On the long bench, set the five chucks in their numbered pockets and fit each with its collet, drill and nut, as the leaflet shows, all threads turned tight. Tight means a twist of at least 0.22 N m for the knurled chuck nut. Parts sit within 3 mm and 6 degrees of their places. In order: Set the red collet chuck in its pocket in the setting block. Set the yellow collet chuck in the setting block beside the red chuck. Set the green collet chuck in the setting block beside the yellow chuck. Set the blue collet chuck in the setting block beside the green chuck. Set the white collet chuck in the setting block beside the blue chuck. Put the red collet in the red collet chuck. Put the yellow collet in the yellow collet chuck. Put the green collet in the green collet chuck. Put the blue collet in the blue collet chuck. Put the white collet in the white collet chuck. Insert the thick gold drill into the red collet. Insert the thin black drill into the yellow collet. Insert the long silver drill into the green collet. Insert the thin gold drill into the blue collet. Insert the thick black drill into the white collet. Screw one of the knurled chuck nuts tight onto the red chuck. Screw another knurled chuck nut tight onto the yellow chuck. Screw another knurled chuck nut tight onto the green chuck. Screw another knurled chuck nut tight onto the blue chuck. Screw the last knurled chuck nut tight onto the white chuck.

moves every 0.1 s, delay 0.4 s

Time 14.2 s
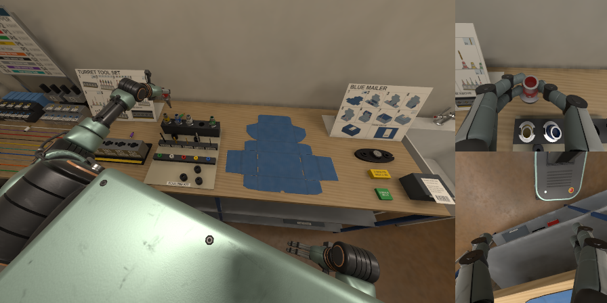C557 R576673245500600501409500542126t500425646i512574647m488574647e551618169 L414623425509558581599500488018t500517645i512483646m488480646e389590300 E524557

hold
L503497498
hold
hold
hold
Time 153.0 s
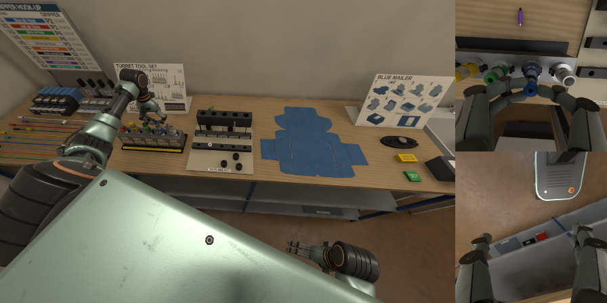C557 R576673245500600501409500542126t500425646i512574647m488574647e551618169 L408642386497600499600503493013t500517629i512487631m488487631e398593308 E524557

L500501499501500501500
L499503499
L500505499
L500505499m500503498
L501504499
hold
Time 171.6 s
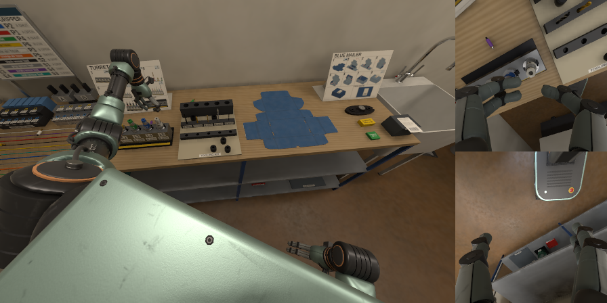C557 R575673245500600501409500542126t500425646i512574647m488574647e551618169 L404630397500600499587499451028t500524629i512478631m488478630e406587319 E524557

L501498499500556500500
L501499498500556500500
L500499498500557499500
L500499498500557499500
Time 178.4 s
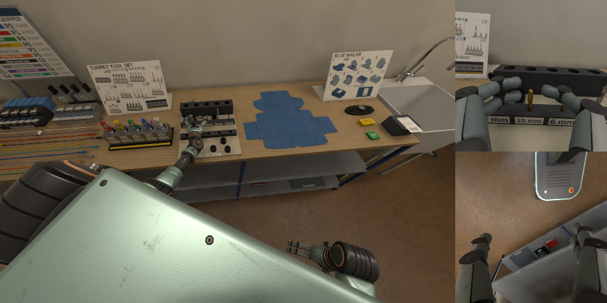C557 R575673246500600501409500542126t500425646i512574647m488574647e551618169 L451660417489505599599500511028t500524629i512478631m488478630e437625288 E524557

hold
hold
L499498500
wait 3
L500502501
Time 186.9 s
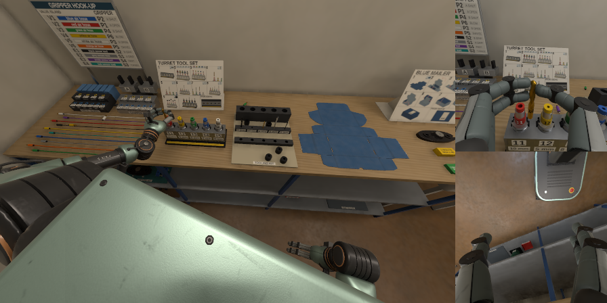C557 R575673246500600501409500542126t500425646i512574647m488574647e550618170 L421624391508505600600501492006t500514630i512491630m488491630e373583278 E524557

hold
hold
L497499506
L495499513
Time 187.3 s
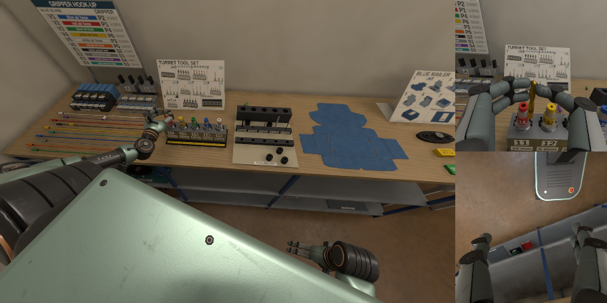C557 R576673246501600501409500542126t500425646i512574647m488574647e551618170 L422625391508505600600500492006t500514630i512491630m488491630e376583278 E524557

L493499520
L493499522
L495498519
L497498511
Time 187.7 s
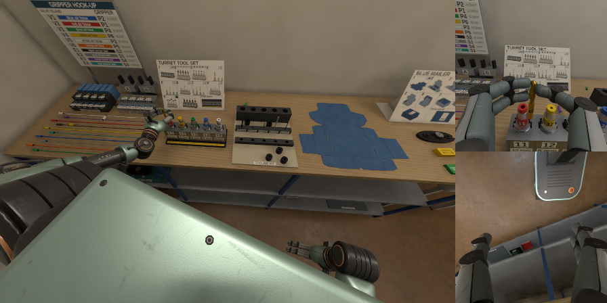C557 R576673246500600501409500542126t500425646i512574647m488574647e551618170 L421625393508505600600500492006t500514630i512491630m488491630e375583278 E524557

L499498504
L500499500
L500499499i500502500
hold
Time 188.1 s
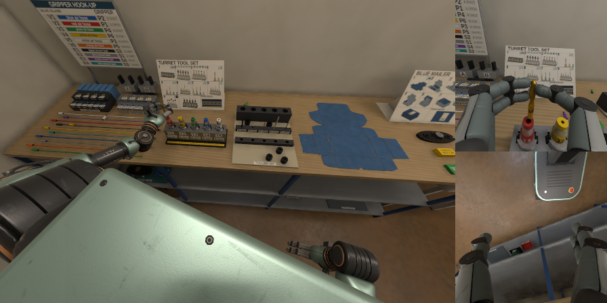C557 R575673246500600501409500542126t500425646i512574647m488574647e551618169 L418625401508505600600500492006t500514630i512491630m488491630e378588279 E524557

hold
hold
hold
hold
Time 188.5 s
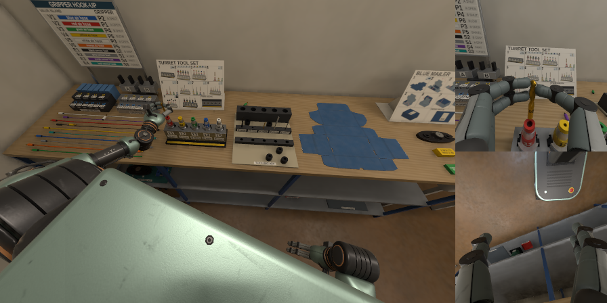C557 R576673246500600501409500542126t500425646i512574647m488574647e551618170 L418625402508505600600500492006t500514630i512491631m488491630e379590280 E524557

hold
L502498499
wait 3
L500501499
L500503499
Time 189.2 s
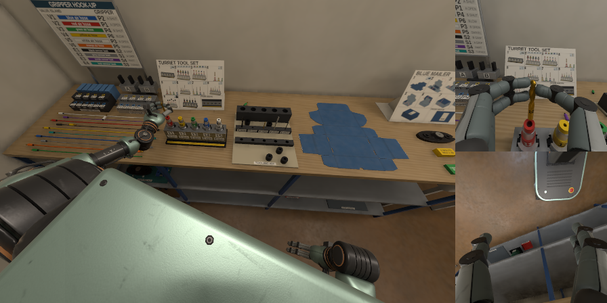C557 R576673246500600501409500542126t500425646i512574647m488574647e551618170 L418625402508505600600500492006t500514630i512491631m488491630e379590280 E524557

L500506499501500499500
L500507499502500499500
L500507499
L501504499
hold
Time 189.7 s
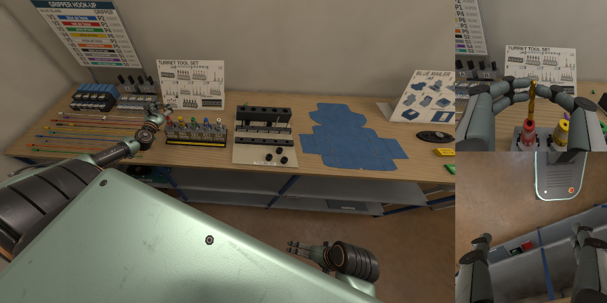C557 R576673246500600501409500542126t500425646i512574647m488574647e551618170 L418626402507505600600500493006t500514630i512491631m488491630e380591279 E524557

hold
hold
hold
hold
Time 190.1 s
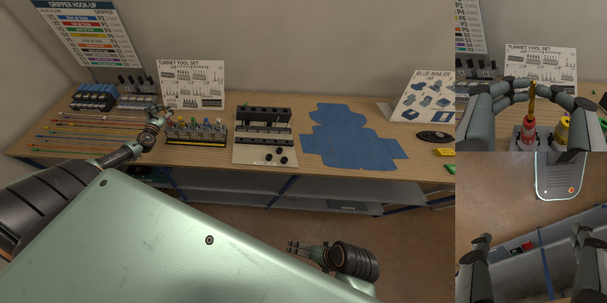C557 R576673246500600501409500542126t500425646i512574647m488574647e551618170 L418628402507504600600499493006t500514630i512491631m488491630e382596277 E524557

hold
hold
L500499498501500501500
L499499498
hold
L500499499
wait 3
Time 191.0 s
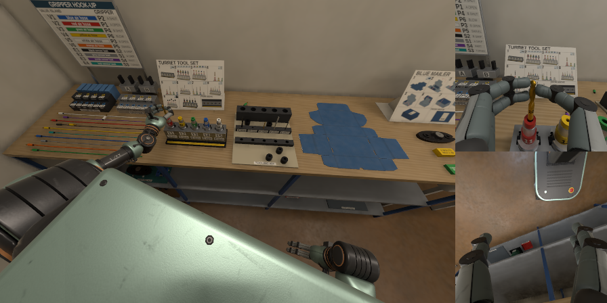C557 R576673246500600501409500542126t500425646i512574647m488574647e551618170 L418629402507503600600500493006t500514630i512491631m488491630e382596277 E524557

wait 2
L501499499
hold
L501501499
L501503499t500496497i500503498m500502500
L501503499
L500502499
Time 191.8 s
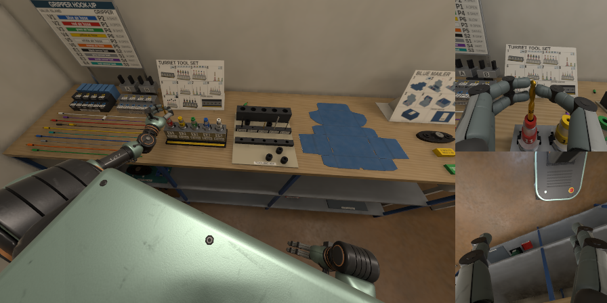C557 R576673246500600501409500542126t500425646i512574647m488574647e551618170 L418629402507503600600500493006t500514630i512491631m488491630e383596277 E524557

L500501499
hold
hold
hold
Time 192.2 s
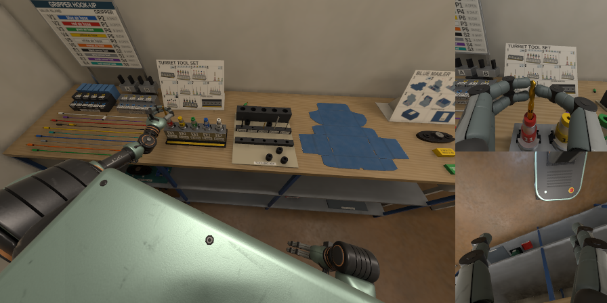C557 R576673246500600501409500542126t500425646i512574647m488574647e551618170 L418630402508503600600500492006t500514629i512491631m488490631e384598277 E524557

hold
hold
hold
L501502499
L501507499
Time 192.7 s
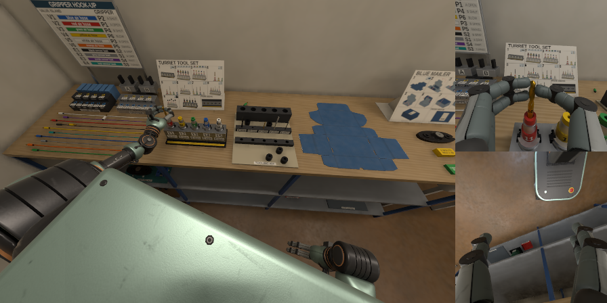C557 R576673246500600501409500542126t500425646i512574647m488574647e551618170 L418631402507503600600500493006t500513629i512491631m488490631e384598277 E524557

L501511499
L501513499
L500511499t500497499m500503498
L500507499
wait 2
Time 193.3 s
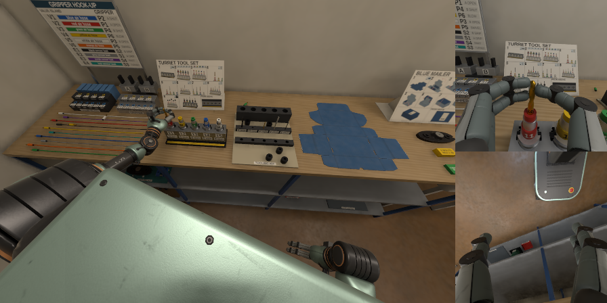C557 R576673246500600501409500542126t500425646i512574647m488574647e551618170 L418634402507503600600500493006t500513629i512491631m488490631e386601276 E524557

hold
Lt500498499i500502499
Lt500499500i500501500m500501500
Lt500501500i500499500m500499500
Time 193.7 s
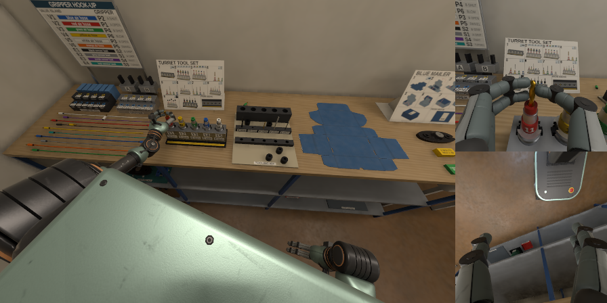C557 R576673246500600501409500542126t500425646i512574647m488574647e551618170 L418637402507503600600500493006t500514629i512491631m488490631e389604275 E524557

Lt500502500i500498500m500498500
Lt500503500i500497500m500497500
Lt500504500i500496500m500495500
Li500493500m500494500
hold
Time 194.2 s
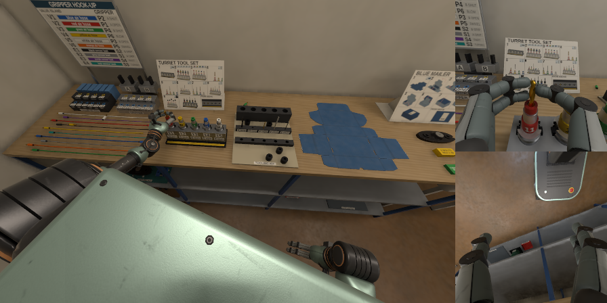C557 R576673246500600501409500542126t500425646i512574647m488574647e551618170 L418637402507503600600500493007t500515630i512490631m488490631e389604275 E524557

hold
hold
hold
L500497494t500499500
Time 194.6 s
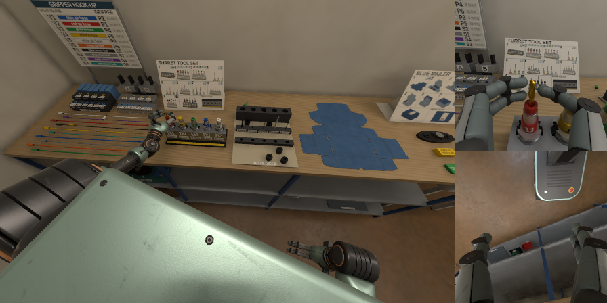C557 R576673246500600501409500542126t500425646i512574647m488574647e551618170 L418637402507503600600500493016t500519630i512486631m488485631e389604275 E524557

L501495488
L508492483502497498500
L516490480503492496500
L523490484504489495500
L527491491504489495500
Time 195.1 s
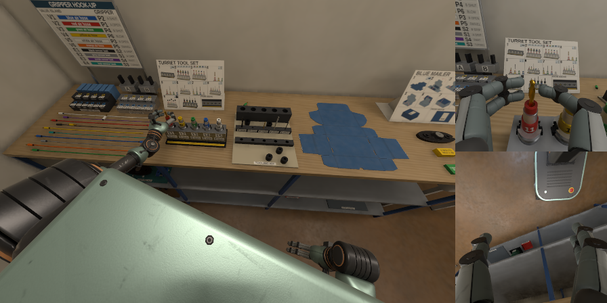C557 R575673246500600501409500542126t500425646i512574647m488574647e551618170 L418637401507503600600500493019t500519630i512482631m488483631e388604275 E524557

L525493497504490495500
L521494499503492496500
L513496499502494498500
L508497498501496499500
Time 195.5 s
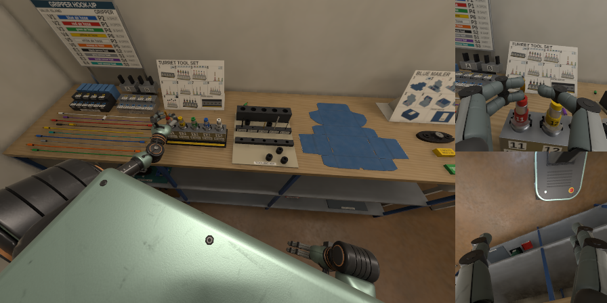C557 R576673246500600501409500542126t500425646i512574647m488574647e551618170 L423634395498500600600496502019t500518630i512482631m488483631e391607269 E524557

hold
L501499499
hold
hold
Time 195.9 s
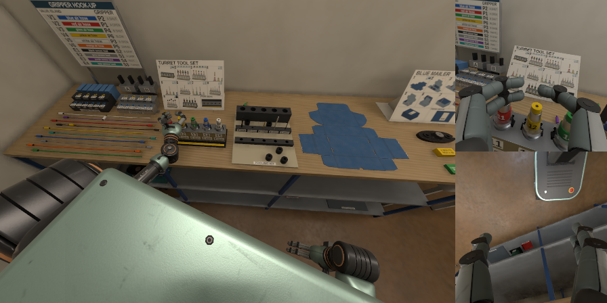C557 R575673246500600501409500542126t500425646i512574647m488574647e551618170 L431632394486496599599490514019t500518630i512482631m488483631e403618267 E524557

hold
hold
hold
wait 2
B501498499
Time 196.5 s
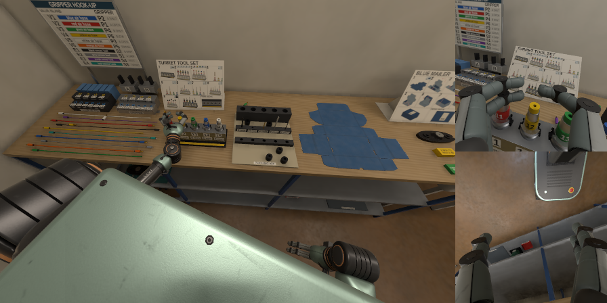C557 R575673246500600501409500542126t500425646i512574647m488574647e551618170 L432632394484496599598489515019t500518630i512482631m488483631e406619267 E524557

B503491493
B507480485
L504498499 B512468477
B515457470
B518448463
B519442459
B521439456
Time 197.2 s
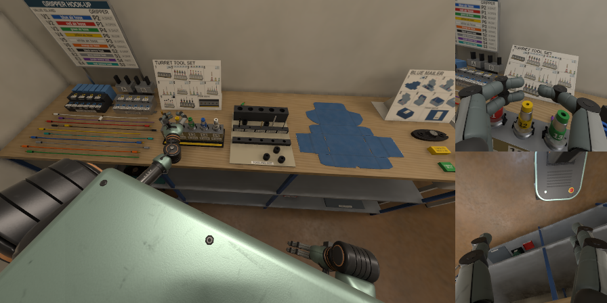C557 R577672246501600501409501542126t500425646i512574647m488574647e553618169 L433632394484496599598489515019t500518630i512482631m488483631e408619266 E524557

B521437455
B521437455
B520438456
B519444459
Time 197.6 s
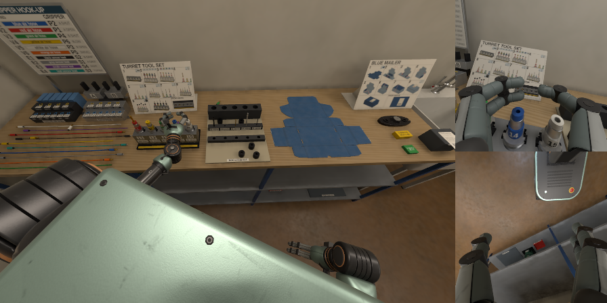C557 R576673245500600501409500542126t500425646i512574647m488574647e552618169 L432632393484496599598490515019t500518630i512482631m488483631e406619266 E524557

L501498498 B516453465
B513461472
B510471479
B506483487
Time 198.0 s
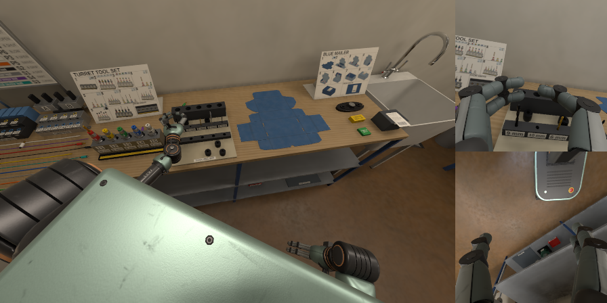C557 R576673245500600501409500542126t500425646i512574647m488574647e551618169 L432632394484496599598489515019t500518630i512482631m488483631e406619266 E524557

hold
hold
hold
hold
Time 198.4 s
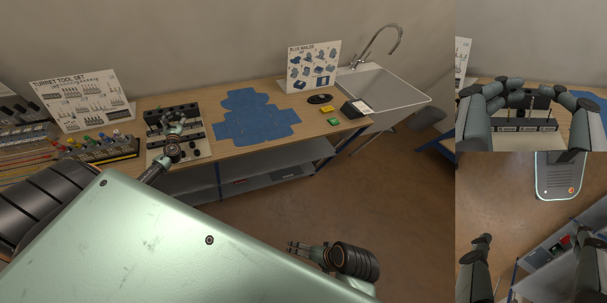C557 R575673246500600501409499542126t500425646i512574647m488574647e549618170 L431631394484495599598490515019t500518630i512482631m488483631e404619267 E524557

hold
hold
hold
hold
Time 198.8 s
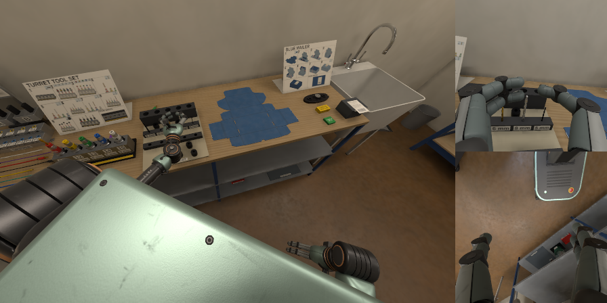C557 R576673246500600501409500542126t500425646i512574647m488574647e551618170 L432632394484496599598489515019t500518630i512482631m488483631e406619267 E524557

hold
L502504503499499500500
L506510508498499501500
L511520515497498502500
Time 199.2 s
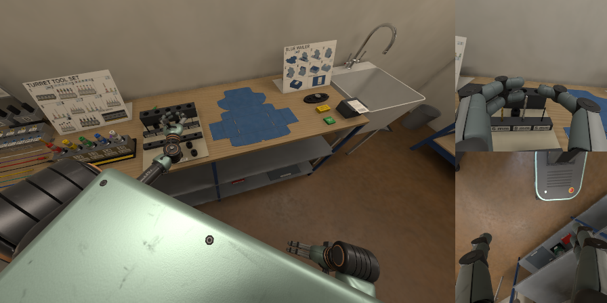C557 R575673246500600501409500542126t500425646i512574647m488574647e550618170 L431632394484496599598490515019t500518630i512482631m488483631e405619267 E524557

L515528521496496502500
L518534526494495503500
L519535528494496503500
L519535527494496503500
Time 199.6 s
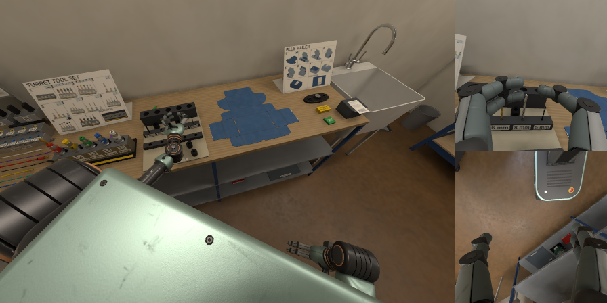C557 R576673246500600501409500542126t500425646i512574647m488574647e551618170 L433634396483497599598490516019t500518630i512482631m488483631e409621268 E524557

L517535526494496502500
L511530523495497501500
L505525519497499501500
L500518513
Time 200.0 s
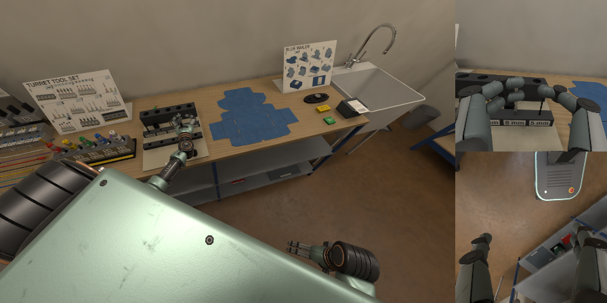C557 R575673246500600501409500542126t500425646i512574647m488574647e551618170 L439647406477503597597496523019t500518630i512482631m488483631e426626276 E524557

L498513509499500500500
L498507505
L499504503
hold
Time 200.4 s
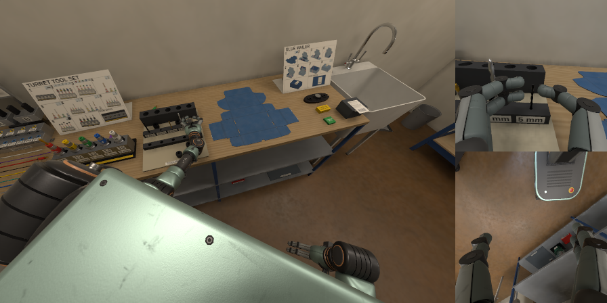C557 R575673246500600501409500542126t500425646i512574647m488574647e550618169 L444661416473508596596500527019t500518630i512482631m488483631e439625289 E524557

hold
hold
hold
hold
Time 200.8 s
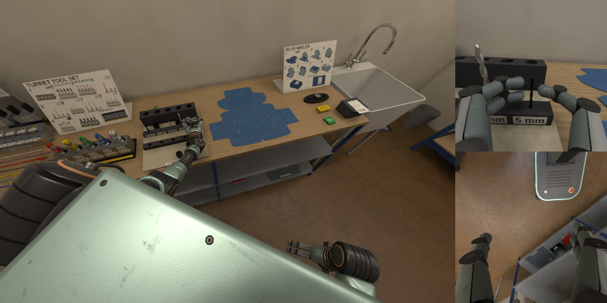C557 R575673245500600501409500542126t500425646i512574647m488574647e551618169 L444665419473509596596500527019t500518630i512482631m488483631e442623294 E524557

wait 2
Lt500495500i500506500m500506500
hold
Li500506499m500506499
Lt500497499i500506499m500506499
Lt500497500i500505500m500506500
Lt500497500i500505500m500505500
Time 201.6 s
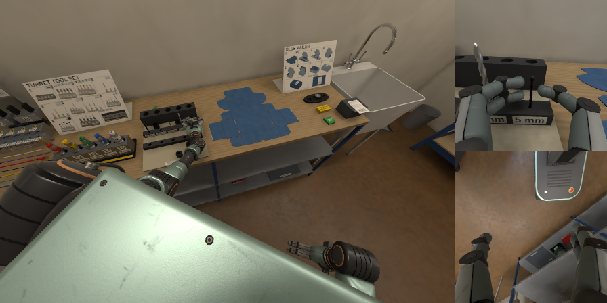C557 R575673246500600501409500542126t500425646i512574647m488574647e551618169 L444665419473509596596500527016t500517630i512483631m488484631e442623295 E524557

Lt500496500i500505500m500504500
Lt500496500
Lt500500499i500500499m500501500
Lt500499498i500501499m500503498
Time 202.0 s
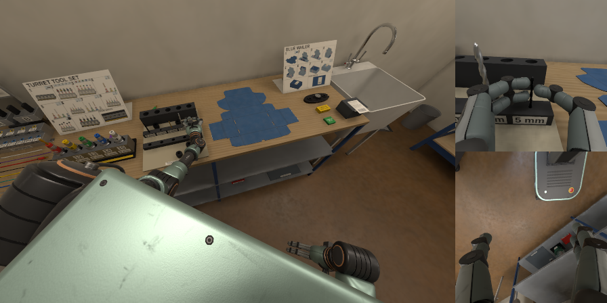C557 R575673246500600501409500542126t500425646i512574647m488574647e551618169 L444665419473509596596500527004t500512629i512491631m488492631e442623295 E524557

Lt500498497i500502498
Lt500497498
L500496499i500502499m500503498
L500491499
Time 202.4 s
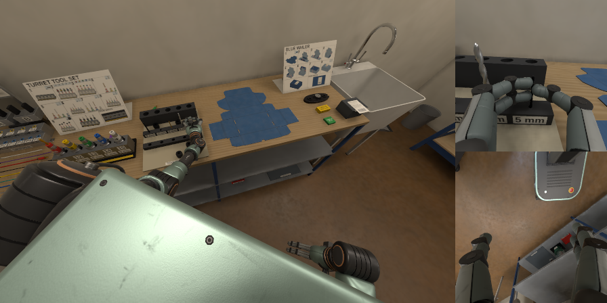C557 R575673246500600501409500542126t500425646i512574647m488574647e551618170 L444665419473509596596500527000t500510630i512494631m488494631e442623295 E524557

L500485499
L500480499
L499478498
L497479496501501499500
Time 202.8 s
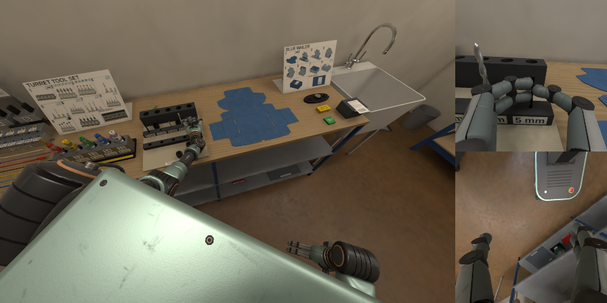C557 R575673246500600501409500542126t500425646i512574647m488574647e551618169 L444665419473509596596500527000t500510629i512494630m488494631e442623294 E524557

L492478493502502499500
L488475491503503498500
L484468488505504498500
L480461485506505497500
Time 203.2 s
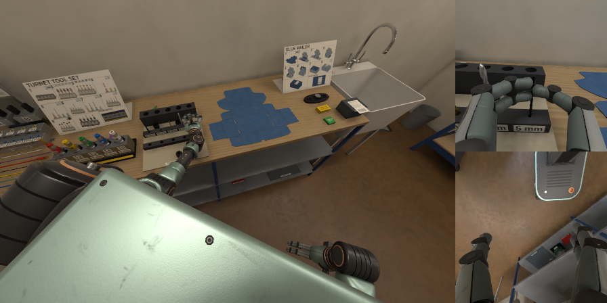C557 R575673246500600501409500542126t500425646i512574647m488574647e551618169 L444658419473509596596500527000t500510629i512494630m488494631e439624291 E524557

L479458483506505496500
L480459483505506496500
L482464485505505497500
L485469488505504498500
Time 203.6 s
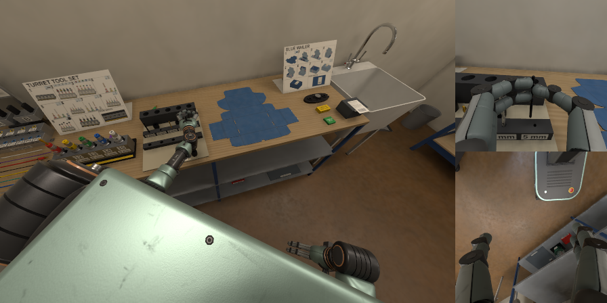C557 R575673245500600501409500542126t500425646i512574647m488574647e551618169 L439648416477506597597496523000t500510629i512494630m488494631e429625285 E524557

L490478492504503499500
L494485494502502499500
L497491496
L499495498
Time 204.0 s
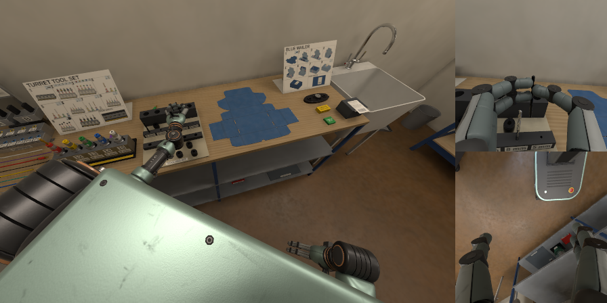C557 R575673246500600501409500542126t500425646i512574647m488574647e551618170 L431631409486500599598490514000t500510629i512494630m488494631e410619279 E524557

L500498499501500500500
hold
hold
hold
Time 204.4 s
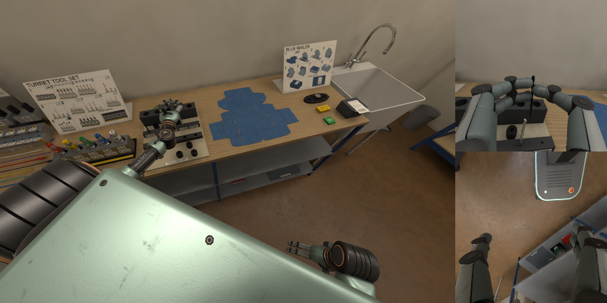C557 R576673246500600501409500542126t500425646i512574647m488574647e551618170 L428624407489497599599488511000t500510629i512494630m488494631e401614278 E524557

B498503504
B492511516
B484523534
B475534550
